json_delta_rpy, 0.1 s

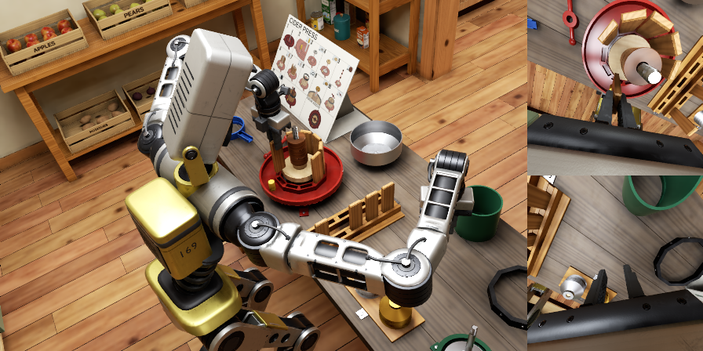R 441 -379 152, 0 1 -100, 65 -76 -1, 30. L 339 122 190, -1 -1 -100, 8 -100 0, 10. Base. Camera -253 -817 1139, 36 63 -69, 78 -61 -16

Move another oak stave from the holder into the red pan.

{"left": {"position": {"x": 8.9, "y": 19.4, "z": 0.6}, "rotation": {"roll": 0.0, "pitch": 0.1, "yaw": 1.1}, "grip": 0.00}}
